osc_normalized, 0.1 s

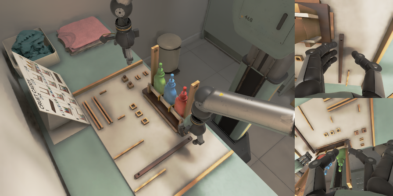R 545 -292 317, 0 1 -100, -24 -97 -1, 25, tips 0 -22 144, 23 102 129, 0 20 146, -23 103 129. L 464 75 93, 1 -4 -100, 0 100 -4, 38, tips 0 30 145, 23 -26 147, 0 -25 147, -23 -26 147. Base. Camera 855 327 949, -33 -50 -80, -83 56 -1

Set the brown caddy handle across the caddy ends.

[0.003, -0.007, -0.004, 0.000, 0.000, 0.000, 0.60, 0.000, 0.000, 0.000, 0.000, 0.000, 0.000, 0.000, 0.000, 0.000, 0.000, 0.000, 0.000, -0.002, -0.006, -0.020, 0.001, 0.003, 0.005, 0.42, 0.000, 0.000, 0.000, 0.000, -0.008, 0.002, 0.000, -0.010, 0.002, 0.000, -0.009, 0.002, 0.000, 0.000, 0.000]
